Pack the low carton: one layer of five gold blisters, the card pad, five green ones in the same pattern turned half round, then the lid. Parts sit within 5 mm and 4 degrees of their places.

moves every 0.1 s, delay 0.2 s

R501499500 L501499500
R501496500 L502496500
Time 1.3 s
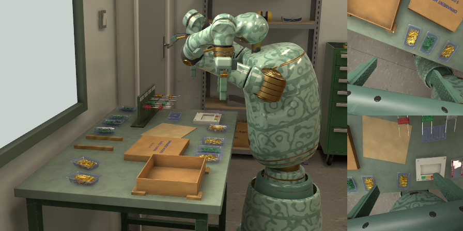C515 R518587729500600500504500600110e528542800 L539587621501600500504500600110e516560684

R502489500500500501500e506488500 L502489500e504491500
R503480500e511478499 L503481500500500501500e508483501
R504473500e513473498 L503474500e510477501
R502474500e511476498 L502475500e510478502
R499479500e509478498 L499478500e508481502
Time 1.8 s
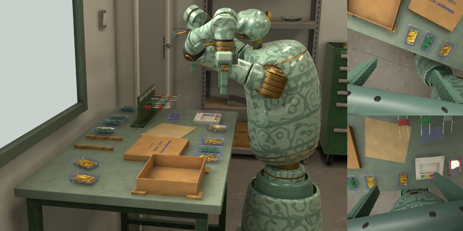C515 R519581729499600500504500600110e531538800 L539581621500600500504500600110e517556684

R499481500e508479498 L499481500e507483502
R499483500e507480499 L499483500e507485502
R499489500e504485499 L499488501500500500500e504490502
R498497500500500499500e501494500 L498496501
hold
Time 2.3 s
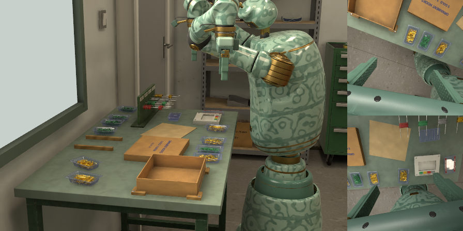C515 R519570729499600500504500600110e536524798 L539570621500600500504500600110e522545685

hold
L501498500500500500500
hold
L502499499
L503499498499499499500
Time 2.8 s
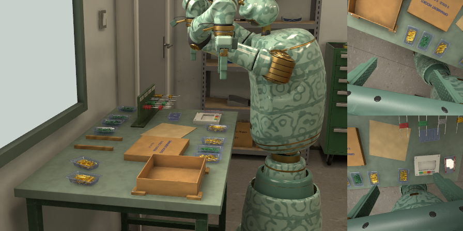C515 R518570729501600500504500600110e536524798 L539570621501600500504500600110e522545685

L507499495498499498500
L512498491497498496500
L517497487496496494500
L523496484494495492500e492514480
L528493482493494490500e490520475
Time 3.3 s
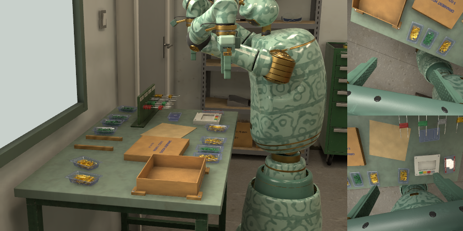C515 R518570729500600500504500600110e536524798 L542570618505600497502503600110e521546683

L533490481492493488500e490523472
L538487482490492485500e492524469
L542482485489492482500e493529467
L543476489488491479500e496532462
L544469494487489476500e499535458
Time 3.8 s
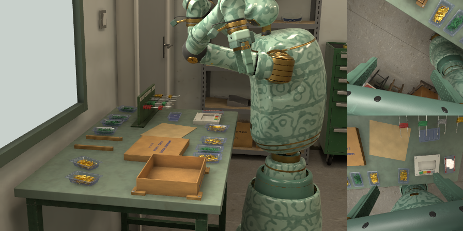C515 R518570729500600500504500600110e536524798 L558565609527595484492518598110e517556670

L543463502486488473500e503539455
L538457511486487469500e509541452
L530452521486486466500e515541450
L519450532486484464500e522541448
L505450543486482462500e529539447
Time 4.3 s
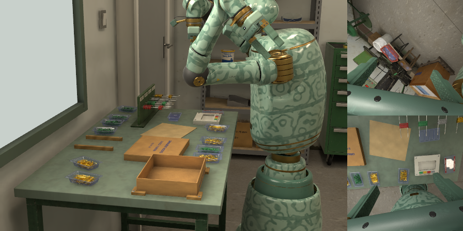C515 R518570729500600500504500600110e536524798 L579546611571566475488546588110e518574648

L489455552485480460500e536536446
L473464559484478458500e543531447
L459479566485474459500e548523448
L452501574489467469500e548507452
L460523572495462493500e535488462
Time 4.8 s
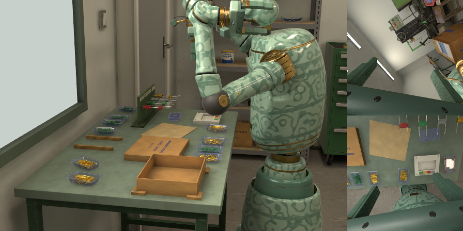C515 R518570729500600500504500600110e536524798 L574524636600498496504572570110e533592622

L474535560499465518500e517474476
L481537546498473533500e504468487
R501499501 L481537538491482535500e496464495
L480537532481490531500e491462500
L480537527475494525500e489461504
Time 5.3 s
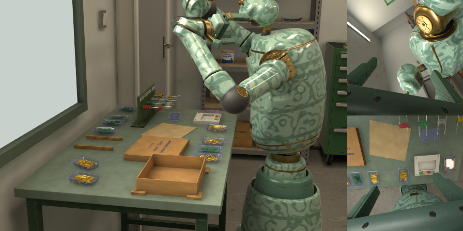C515 R518570729500600500504500600110e536524798 L556540668585515550455571555110e546583606

L478537524477496524500e491462505
L476539522485499526500e495466504
L473542521495504529500e498468504
L471545518501510531500e501473502
L470545512503514531500e503476501
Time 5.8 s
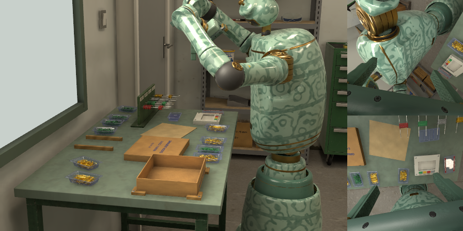C515 R518570729500600500504500600110e536524798 L543561681565564542424555533110e542565608

L470544505502516530500e505477500
L470540499500518529500e506479499
L471536493499520527500e506479499
L472532489497521525500e507480501
L474529485496521522500e507483500
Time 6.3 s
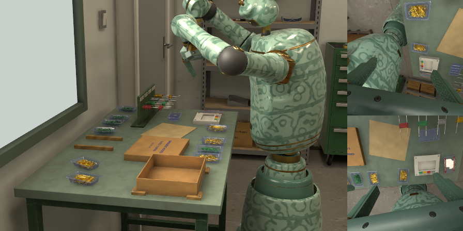C515 R518570729501600500504500600110e536524798 L529582683539587530419517556110e544556608

L477525483495520519500e507485500
L479521482495519516500e507488499
L482518482494518514500e507489499
L484515483494517512500e506491499
L487512484495515510500e507490499
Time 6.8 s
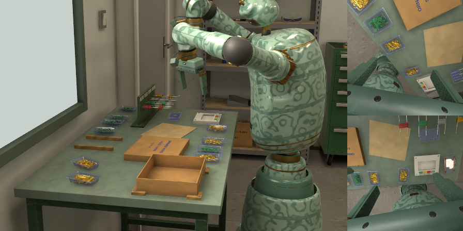C515 R518570729501600500504500600110e536524798 L515597673513598511445498584110e548547607

L489509485495513508500e506492499
L491507487496511506500e505494499
L493505490496508504500e503495500
L496503493497506503500e502497500
L498502497498504502500e501498500
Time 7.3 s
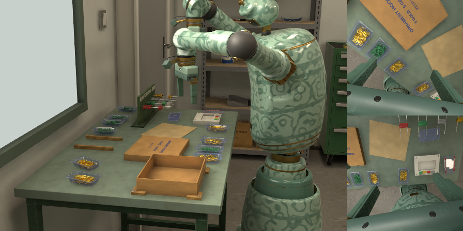C515 R518570729500600500504500600110e536524798 L510602666502600502465499594110e551544607

hold
hold
L501499500
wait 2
L501499500
hold
L501499500
L501499500
hold
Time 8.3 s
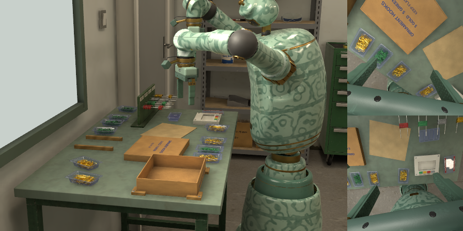C515 R518570729500600500504500600110e536524798 L509602665500600500469500595110e551543607

R501502505 L501501504500500500460
R502507517 L502505515500500500460
R503513532 L504510529500499500460
R504520547 L505516543500499500460
R505524556 L506520552500499500460
R506526560 L506522556500499500477
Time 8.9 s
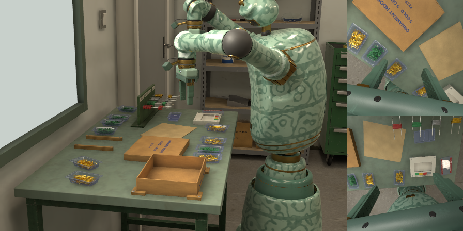C515 R519574738500600500504500600110e536526805 L510605673500600500468500595056e547543610

R506525561 L506522557501498501500
R506526561 L507521557
R505526561 L507521558501499500500
R505526561 L506522558501499500500
R505526561 L506522557501498500500
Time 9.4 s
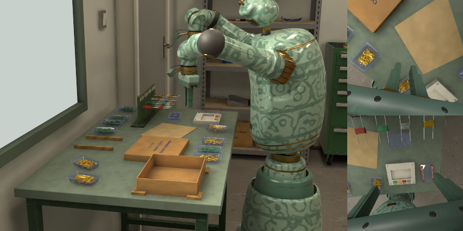C515 R521588769500600499504501600110e545536834 L513617702500600499466500594019e529545631

R506526561 L506521555
R506525560501499501500 L505518549501499501500
R505525560 L504514538
R504522554 L503509525
R503517542 L501504512
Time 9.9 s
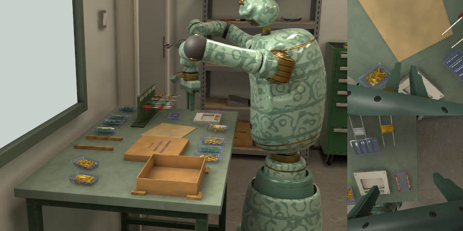C515 R524602801499600499504501600110e566551856 L516627730500600500464500593019e518552658

R502511528
R501505514
hold
hold
hold
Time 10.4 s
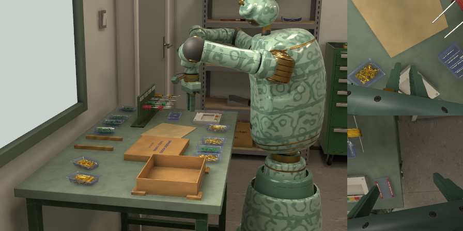C515 R525609817499600499503501600110e581561863 L516629734500600500464499593019e517554665

hold
hold
L500500499
hold
L500500500
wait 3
R501499499 B499502499
B498507497
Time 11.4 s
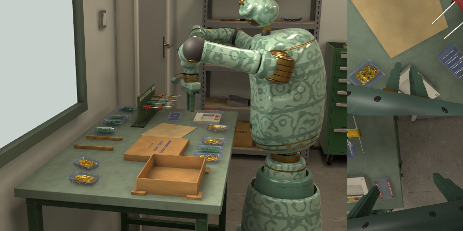C515 R525609817499600500504500600110e580561863 L516629734500600501464499593019e517554665

B497513494
B496519491
R500499499 B494524488
B492530485
B491535483
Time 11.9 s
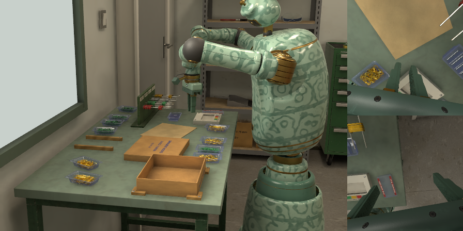C515 R528609812500600500506500600110e584560859 L517629730500600500466499594019e517554661

B490540480
B489545478
B488550476
B487553474
B487556473
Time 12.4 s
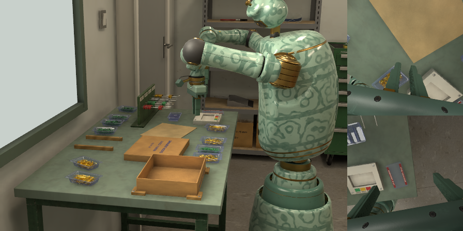C515 R538609798499600500513500599110e596560842 L522629717500600500473500596019e517554649

B486559471
B485562470
B485564469
B485566469
B484567468
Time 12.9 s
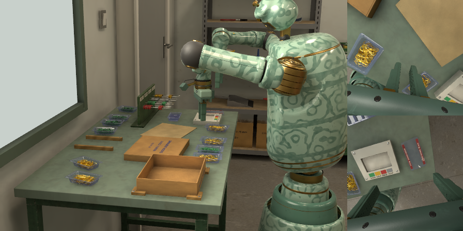C515 R552609775499600500523500597110e613560813 L527629696500600500483499599019e515554630

B484567468
B485566467
B485565468
B485564469
B485563470
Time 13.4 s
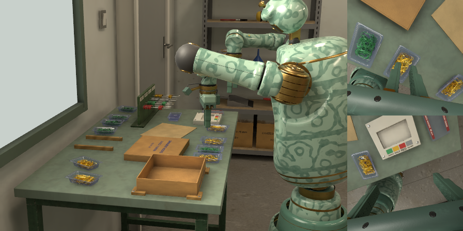C515 R564608748499600500534500594110e629560778 L530629672500600501495499600019e510554608

B485561471
B486558472
B487554473
B488550475
B489546478
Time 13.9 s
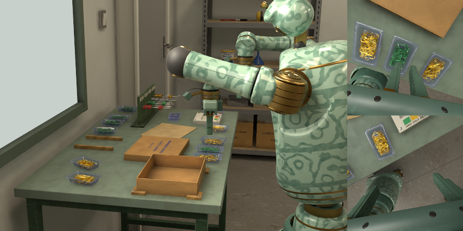C515 R572608721499600500544500590110e641560744 L530629650500600501505499600019e504554587

B490542480
B491537482
B492531485
B493526487
B495521490
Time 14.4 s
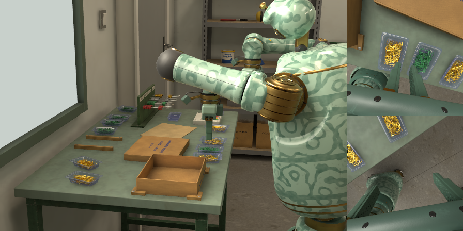C515 R576608702500600500551500586110e646560719 L529629634500600501513499599019e497554574

B496515493
B498508496
hold
hold
hold
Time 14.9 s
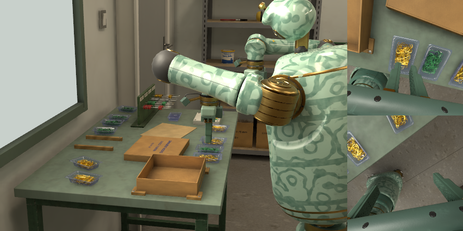C515 R577608695500600500553500585110e648560708 L528629629500600501516499599019e495554568

hold
L500508497
L500518496500499500500
L500526495500498500500
L500528495500498500500
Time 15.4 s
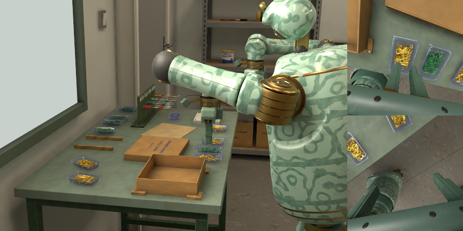C515 R577608696499600500553500585110e648560708 L528632628500600500515500599019e494555568

L500523496
L500515498
L500507499
hold
L500500500
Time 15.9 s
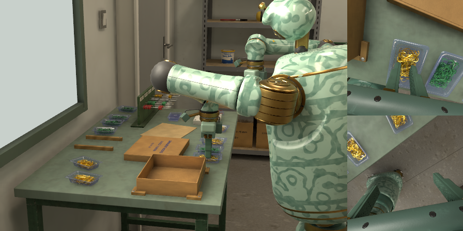C515 R577609696499600500553500585110e648560708 L528643627500600500513500599019e493562569

hold
R500500500500500500460 L500500500500500500512
R500500500500500500460
R500499499500500500460
R500499499500500500460
R501499500500500500460
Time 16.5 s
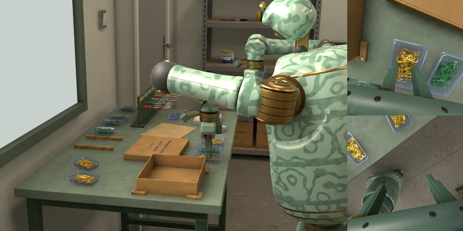C515 R577609696499600500553500585070e648560708 L528643627500600500513500599028e493562569

R501500500500500500466
hold
hold
R498500499 L500498499
R489505494500497500500 L500486499
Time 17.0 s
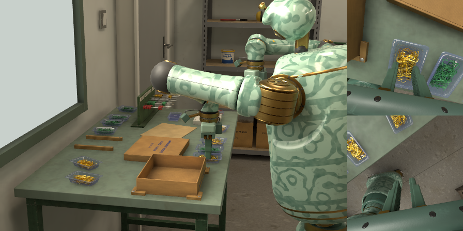C515 R577609696500600500553500585019e648561708 L528643627500600500513500599028e493562569

R478512487500495500500 L499472498
R464519480500492500500 L490465487
R454525474500489500500 L479466474500501500500
R449528471500488501500 L467479461
R448528470500488501500 L460492452499502500500
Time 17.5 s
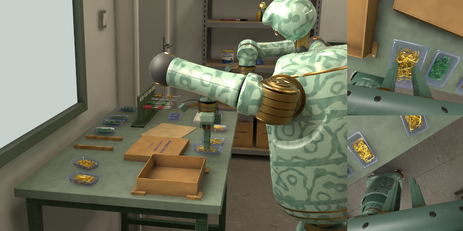C515 R566615690500600500545500589019e638558710 L525632623500600501513499599028e492556565

R449529471500488501500 L457499448499502500500
R453529473500489501500 L456500448500502500500
R468529481500492501500 L457501449500502500500
R484526490 L460500451499502500500
R495516497 L468500460499502500500
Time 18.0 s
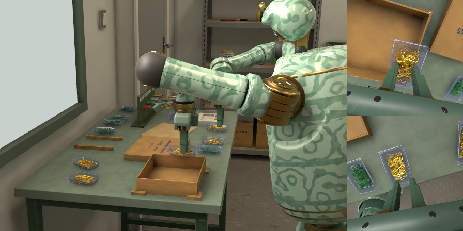C515 R541630676501600500526499596019e605559709 L504628599500600501517499599028e486551535

L477500471
R500500500 L487500484
hold
hold
hold
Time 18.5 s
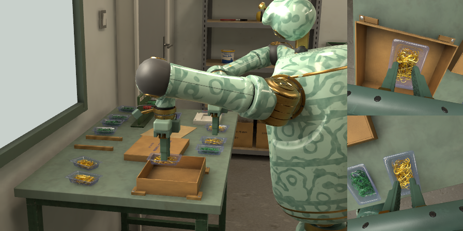C515 R538636674500600500525500597019e600563707 L492628583501600501519499598028e488552514

hold
R497507500500499500500 L498509498
R495514500 L497519497
R496516500499499500500 L497525498
R498513500 L499524499
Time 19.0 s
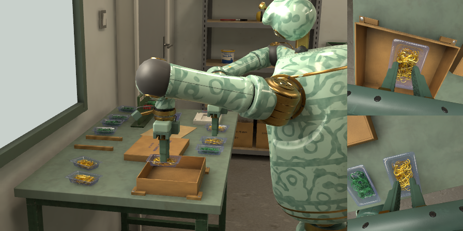C515 R538638674500600500524500597019e599563707 L491631583500600500519500598028e488553514

R500507500 L500520500
L498514500
L498508500
hold
hold
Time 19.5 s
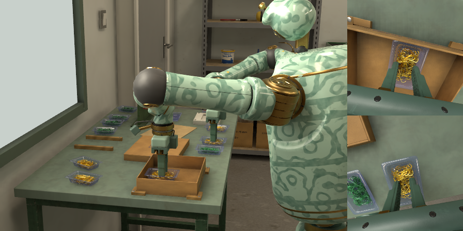C515 R537642674500600500523500597019e598567707 L490641583500600500519500598028e486559516

hold
hold
R500500500500500500511 L500499500500500500496
hold
R501500500
hold
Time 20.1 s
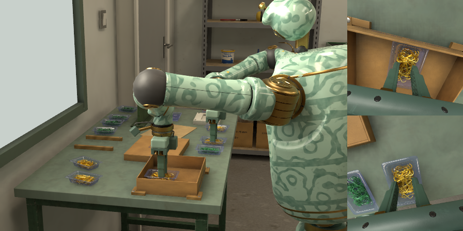C515 R536642674500600500523500597028e598567707 L490642583500600500519500598024e486559516

R501498500 L501497500
R500487500 L501486500
R499474497 L500474497
R493465485 L498464484
R485465471501499500500 L495460469500501500500
R477476457 L492461456
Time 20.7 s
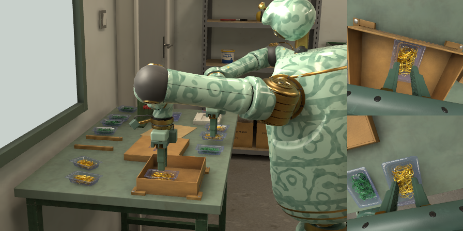C515 R536635674500600499524501597028e598564707 L490635582500600500519500598024e487556514

R473490448 L491465449500501500500
R471499444500499500500 L491468448
R471500444 L492470451499501500500
R471500444499499500500 L494475461499501500500
R471500444499499500500 L496483472e514513479
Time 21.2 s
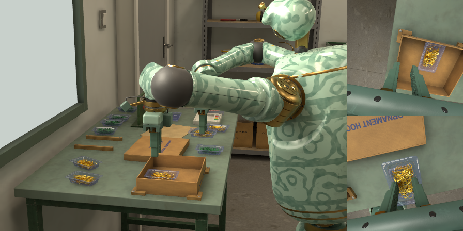C515 R523627649500600501522499598028e580559696 L485616559500600502520499598024e498553490

R470500444500499501500 L498491485499501500500
R470500444500499501500
R470499444500499501500 L500499499
R471500444
R471500445500499501500
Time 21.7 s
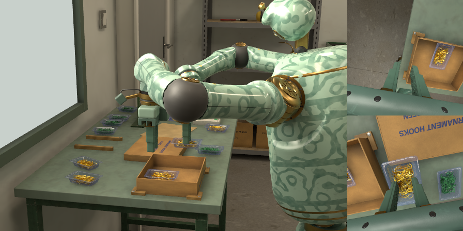C515 R508627620501600501520499598028e559560674 L484610549500600501522499598024e505558479

R472500448
R478499459499499502500
R485499471
R491499486
hold
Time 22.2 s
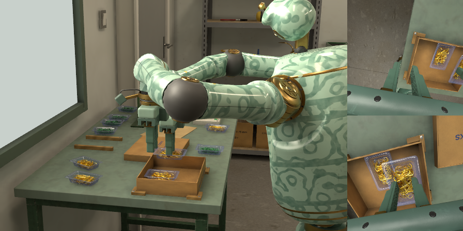C515 R495627595500600500519500598028e548563644 L484610549500600501522499598024e505558479

hold
hold
hold
hold
R500507511500499500500
R500515521
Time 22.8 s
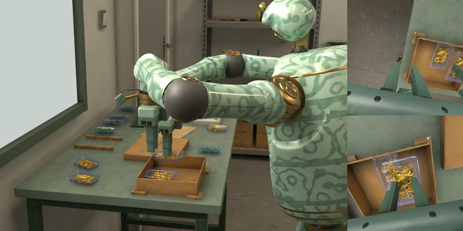C515 R493627592500600500519500598028e548564639 L484610549500600501522499598024e505558479

R500523521
R500527514
R499525506
R498518502
R499509500
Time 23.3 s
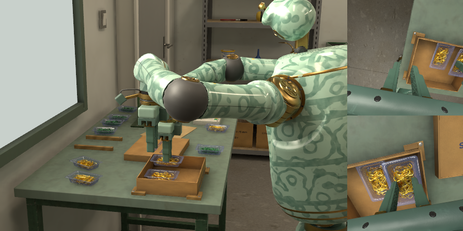C515 R493638600500600500518500598028e548570645 L484610549500600501522499598024e505558479

R500503500
hold
hold
R500500500500500500496 L500500500500500500530
hold
hold
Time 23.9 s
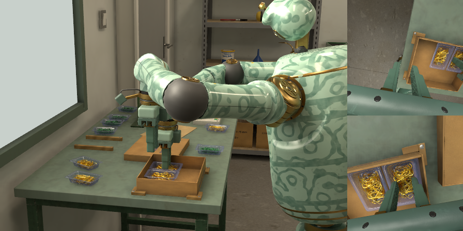C515 R492641600500600500518500598028e548572644 L484610549500600501522499598024e505558479

hold
R501492500 L496501503500496500500
R501478500 L486505509500490500500
R508469509500501500500 L475509516500482500500
R521469525500503500500 L465514522500474500500
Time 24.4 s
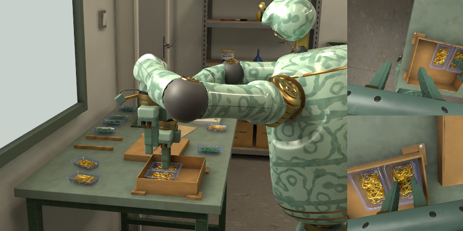C515 R492640600500600500518500598024e548571644 L483610549500600501520499598054e504557480

R535475540500505500500e517480557 L458516527500469500500
R542482548500505499500e525486564 L455517530500468500500
R545486550500505499500 L455518529500467501500
R545488550500506499500 L455518529500467501500
R545489550500506499500 L454517528500467501500
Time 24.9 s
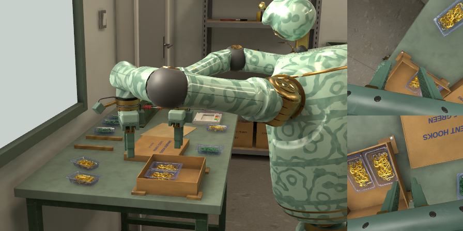C515 R504627614499600500523500597024e555561665 L464617561501600500475500597054e494554495

R546489551500506499500 L454517529500467501500
R546489551500506499500 L455519529501467501500
R546489551500506498500 L456520528501468501500
R546489551500506498500 L465522522500474501500
R545488550500506499500 L479523514500484501500
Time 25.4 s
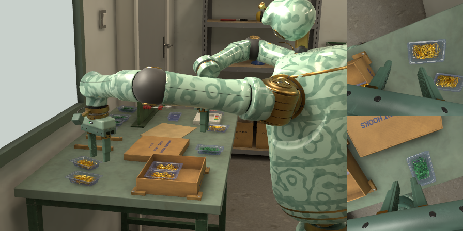C515 R530620643498600500534501594024e582554697 L438628577501600500421501562054e484562526

R545488550501506499500 L490519506500493502500
R545488550501506499500 L496509501
R546488551501506499500
R546489551500505499500
R545489550500505499500
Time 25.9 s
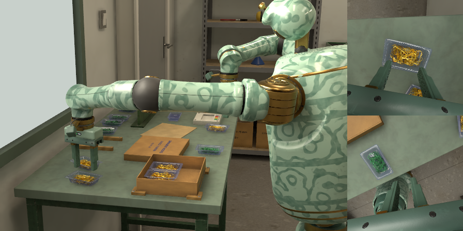C515 R550615667499600500543500590024e609553708 L430637582500600500410500544054e484568535

R543489549501506499500
R538490543501505499500
R530493533501504499500
R519496521
R509498510
